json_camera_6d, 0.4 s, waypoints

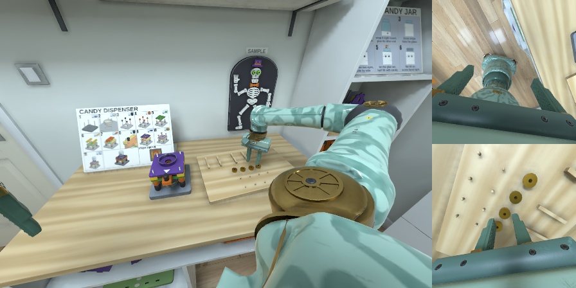R 168 75 655, -1 86 52, -86 -27 44, 32. L -280 137 148, 0 85 53, 51 -45 73, 110. Base. Head -60 32. Camera 479, 0 -85 -53
{"right": {"position": [0.168, 0.075, 0.655], "rotation": [-0.516, 0.438, -0.736, -0.856, -0.275, 0.437], "gripper": 0.032}, "left": {"position": [-0.280, 0.137, 0.148], "rotation": [-0.862, -0.266, 0.431, 0.506, -0.454, 0.733], "gripper": 0.110}, "base": [0.000, 0.000, 0.000], "head": [-1.039, 0.555]}

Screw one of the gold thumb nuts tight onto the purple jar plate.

{"right": {"position": [0.167, 0.106, 0.675], "rotation": [-0.486, 0.463, -0.741, -0.874, -0.259, 0.411], "gripper": 0.032}, "left": {"position": [-0.280, 0.136, 0.148], "rotation": [-0.862, -0.267, 0.430, 0.506, -0.454, 0.733], "gripper": 0.110}, "base": [0.000, 0.000, 0.000], "head": [-1.039, 0.555]}
